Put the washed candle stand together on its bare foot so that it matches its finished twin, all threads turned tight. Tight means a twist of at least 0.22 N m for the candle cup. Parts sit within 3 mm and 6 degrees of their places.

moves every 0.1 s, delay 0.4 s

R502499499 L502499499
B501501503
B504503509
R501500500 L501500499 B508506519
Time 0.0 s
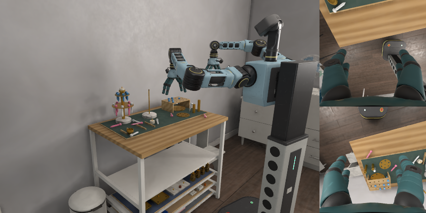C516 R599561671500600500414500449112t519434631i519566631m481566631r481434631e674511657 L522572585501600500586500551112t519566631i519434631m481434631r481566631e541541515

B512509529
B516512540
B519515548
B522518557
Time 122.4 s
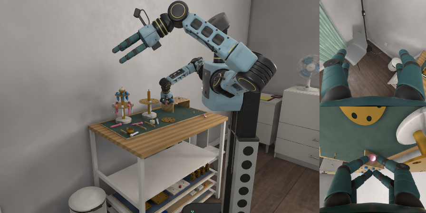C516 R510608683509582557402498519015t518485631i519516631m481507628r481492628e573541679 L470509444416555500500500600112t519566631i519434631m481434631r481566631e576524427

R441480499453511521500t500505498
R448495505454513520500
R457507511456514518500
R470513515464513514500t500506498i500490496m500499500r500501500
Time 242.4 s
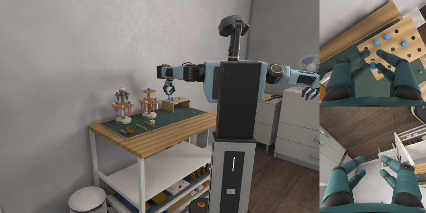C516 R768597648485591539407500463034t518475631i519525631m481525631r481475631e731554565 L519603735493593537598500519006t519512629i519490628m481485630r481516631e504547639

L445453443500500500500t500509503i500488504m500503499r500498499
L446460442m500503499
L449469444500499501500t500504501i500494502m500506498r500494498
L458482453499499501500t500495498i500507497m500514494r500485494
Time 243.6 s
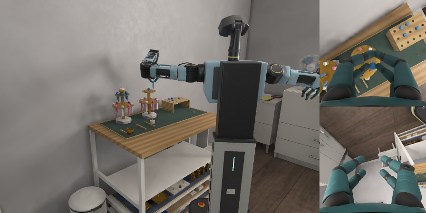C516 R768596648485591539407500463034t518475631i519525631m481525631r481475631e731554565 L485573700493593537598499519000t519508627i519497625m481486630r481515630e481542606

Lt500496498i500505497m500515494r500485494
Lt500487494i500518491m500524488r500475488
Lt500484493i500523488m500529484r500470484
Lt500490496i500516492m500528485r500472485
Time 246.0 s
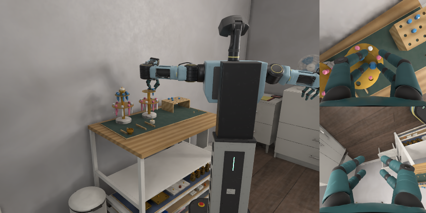C516 R768596648485591539407500463034t518475631i519525631m481525631r481475631e731554565 L485588700492593536598500520031t519524631i519477631m481479631r481522631e480544604

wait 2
L499493498
L501486498t500499500i500502500m500501500r500499500
L507479504503501501500i500501500
L516480515506502502500
L530492531512504504500
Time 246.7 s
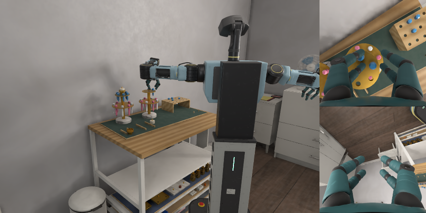C516 R768596648485591539407500463034t518475631i519525631m481525631r481475631e731554565 L485588700492593536598500520034t519525631i519475631m481475631r481525631e480544604

Re500500500 L542508545516506505500e509500525
L552526551519507504500
L557539552520509503500m500499500
L559548549521510501500
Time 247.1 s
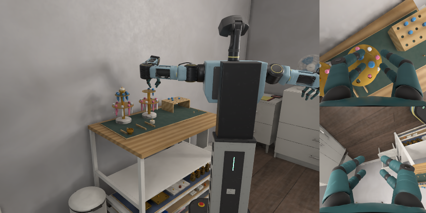C516 R768596648485591539407500463034t518475631i519525631m481525631r481475631e731554565 L488583702492591540598501518032t519524631i519476631m481476631r481524631e481544606

L560553546521512500500
L559554541521513499500
L556552536520513498500
L547543528517512497500
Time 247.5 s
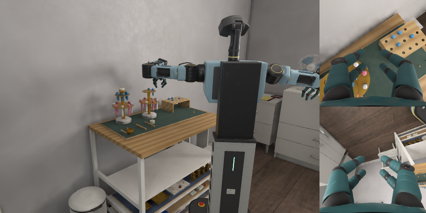C516 R768597649485591539407500463034t518475631i519525631m481525631r481475631e731554565 L505592720491581558599503511032t519524631i519476631m481475631r481524631e485545616

L534532519513509498500
L520519510508506498500
hold
L503503500
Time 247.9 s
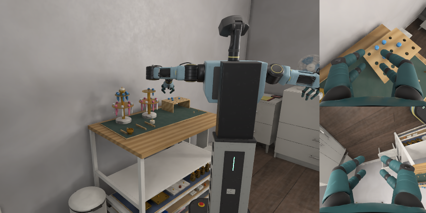C516 R768597648485591539407500463034t518475631i519525631m481525631r481475631e731554565 L520606732499569573600502500032t519524631i519476631m481475631r481524631e491552625

hold
hold
hold
L499504502
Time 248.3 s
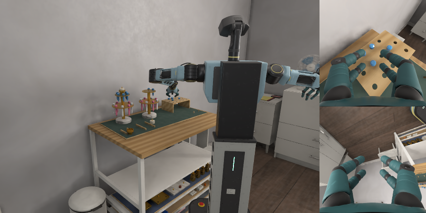C516 R768597648485591539407500463034t518475631i519525631m481525631r481475631e731554565 L527612736505562578600500494032t519524631i519476631m481475631r481524631e493556627

L499508504e505500506
L499514507501500500500
L499518509
L499518508
L500516506
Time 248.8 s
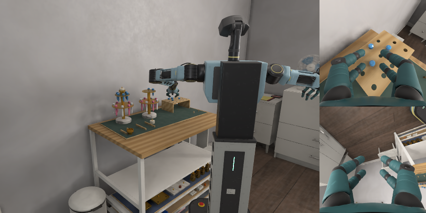C516 R768597648485591539407500463034t518475631i519525631m481525631r481475631e731554565 L528613737505562578600500493032t519524631i519476631m481475631r481524631e494556627

hold
L499505501
hold
Lt500495500i500505500m500506500r500495500
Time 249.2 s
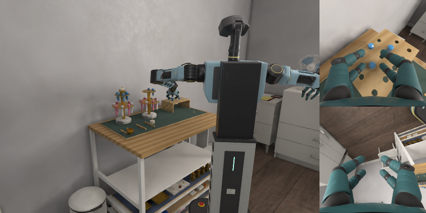C516 R768597648485591539407500463034t518475631i519525631m481525631r481475631e731554565 L528618740505561579600500493032t519524631i519476631m481475631r481524631e496558630

Lm500510500r500490500
Lt500495500i500505500m500507500r500496500
Lt500495500i500505500m500505500r500496500
Lt500495500i500505500m500503500r500497500
